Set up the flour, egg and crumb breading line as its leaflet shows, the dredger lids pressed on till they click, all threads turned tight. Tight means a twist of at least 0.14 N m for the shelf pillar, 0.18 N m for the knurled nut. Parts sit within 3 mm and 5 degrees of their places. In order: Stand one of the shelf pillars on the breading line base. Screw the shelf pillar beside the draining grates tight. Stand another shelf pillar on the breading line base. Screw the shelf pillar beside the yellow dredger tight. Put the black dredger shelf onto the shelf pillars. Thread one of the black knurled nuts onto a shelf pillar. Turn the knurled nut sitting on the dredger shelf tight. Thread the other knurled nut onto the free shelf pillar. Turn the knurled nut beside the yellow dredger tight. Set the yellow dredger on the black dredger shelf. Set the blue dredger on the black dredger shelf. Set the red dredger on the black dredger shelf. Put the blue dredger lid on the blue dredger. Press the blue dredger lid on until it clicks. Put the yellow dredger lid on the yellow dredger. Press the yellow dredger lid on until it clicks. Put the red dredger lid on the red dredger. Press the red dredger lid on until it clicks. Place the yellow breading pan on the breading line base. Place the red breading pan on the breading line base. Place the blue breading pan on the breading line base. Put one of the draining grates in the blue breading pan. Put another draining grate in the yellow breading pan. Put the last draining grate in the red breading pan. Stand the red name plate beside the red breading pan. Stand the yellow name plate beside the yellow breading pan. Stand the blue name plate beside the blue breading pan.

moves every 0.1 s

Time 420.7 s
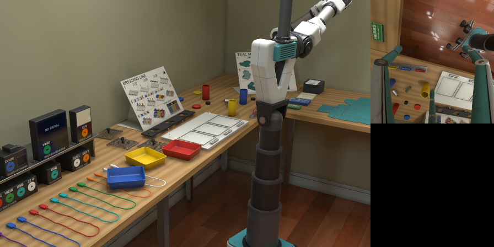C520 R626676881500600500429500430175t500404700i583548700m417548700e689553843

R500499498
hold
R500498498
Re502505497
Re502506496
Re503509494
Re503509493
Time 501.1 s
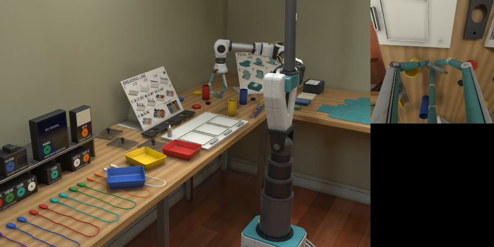C520 R550700911500600501449500586023t500484696i516509698m484509698e638635916

R471499421499505500500
R475499420499505500500
R480499418499505501500e461495496
R486498417500505501500
R490498417500504501500
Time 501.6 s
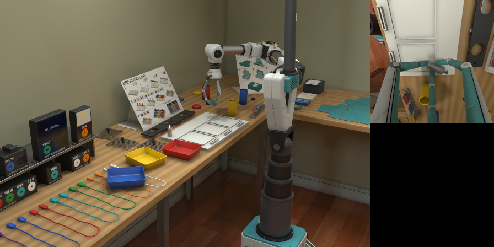C520 R539701874500600501456499590023t500483696i516509698m484509698e620633914

R492498417499504500500
R493503417499504500500t500521493i460482480m539482480
R493510419499504500500e446498481
R494523429499504500500
R496538448
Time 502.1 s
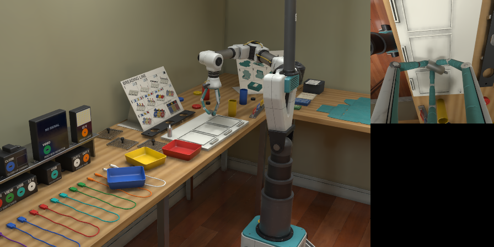C520 R536705841500600500461500592023t500483696i516510698m484509698e597631907

R498546468
R500542485m540483480
R501529495
R501515498
hold
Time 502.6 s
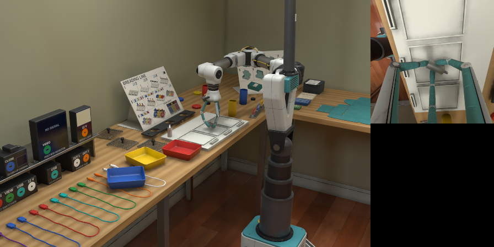C520 R536719836500600499462501593023t500484696i516509698m484509698e591639905

hold
Rt500520493i459482479m540483479
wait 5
R500500499t500519494m541483479
R500502499
R501504499
R501505498i458483478
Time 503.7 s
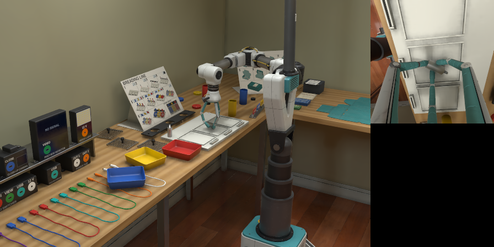C520 R536720836500600499462501593023t500483696i516509698m484509698e591640905

R501505498
R501505498
R500504499
hold
R500500499
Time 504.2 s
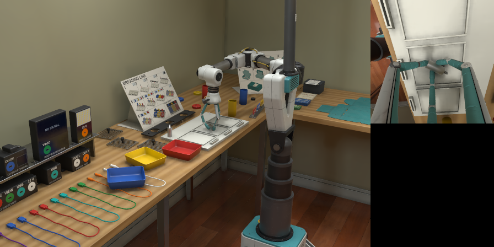C520 R536722836500600499462501593023t500483697i516509698m484509698e591641905

hold
Rt500518494m542483478
hold
Rt500514496i467486485m532487485
Rt500505499i488495496m512496496
Rt500499500i500501500m499500500
Ri501501500m499501500
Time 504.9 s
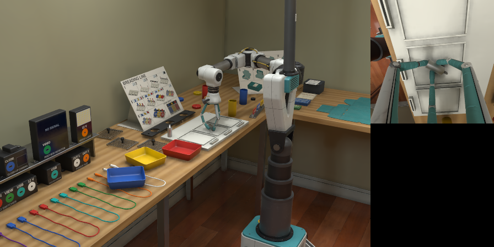C520 R536722836500600499462500592026t500482697i517510698m483509698e591641905

Rt500499500i501501500m499501500
Rt500498500i501501500m499501500
Rt500494500i505503500m494504500
Rt500488501i508505500m492505500
Rt500491502i507504501m493504501
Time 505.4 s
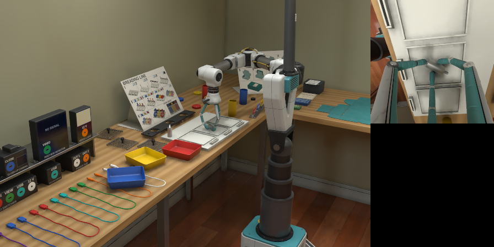C520 R536722836500600499462501593041t500474697i523513698m477513698e591641905

hold
hold
hold
hold
R500498500497500498500
